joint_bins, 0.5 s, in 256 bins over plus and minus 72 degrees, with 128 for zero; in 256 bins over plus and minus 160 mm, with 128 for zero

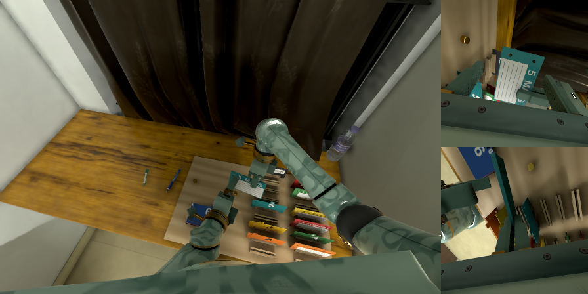R joints 26 14 -31 83 88 -134 20, 386 -147 932, -25 14 -96, 84 -46 -29, 4. L joints -4 2 -48 84 -54 -24 -21, 371 -71 918, 81 -46 -37, 33 -17 93, 96. Torso joints 511. Base. Camera 96 -6 1540, 60 -5 -80, -9 -100 0

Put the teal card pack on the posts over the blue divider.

130 126 127 125 129 128 129 0 125 124 133 125 102 136 143 224 128 128 128 128
